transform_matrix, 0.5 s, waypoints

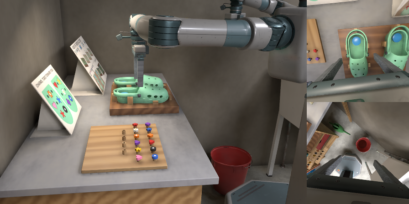R 507 -124 248, 0 0 -100, 0 -100 0, 128. L 501 544 137, 1 1 -100, 89 -46 0, 126. Base. Camera -581 1276 501, 75 -57 -34, -60 -80 0
right matrix: 1.000 0.000 -0.002 0.507 0.000 -1.000 -0.001 -0.124 -0.002 0.001 -1.000 0.248; gripper: 0.128
left matrix: 0.457 0.889 0.006 0.501 0.889 -0.457 0.014 0.544 0.016 -0.001 -1.000 0.137; gripper: 0.126
base: 0.000 0.000 0.000

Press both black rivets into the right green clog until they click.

right matrix: 1.000 0.000 -0.003 0.507 0.000 -1.000 -0.001 -0.124 -0.003 0.001 -1.000 0.248
left matrix: 0.538 0.843 0.002 0.499 0.843 -0.538 -0.004 0.544 -0.003 0.004 -1.000 0.119
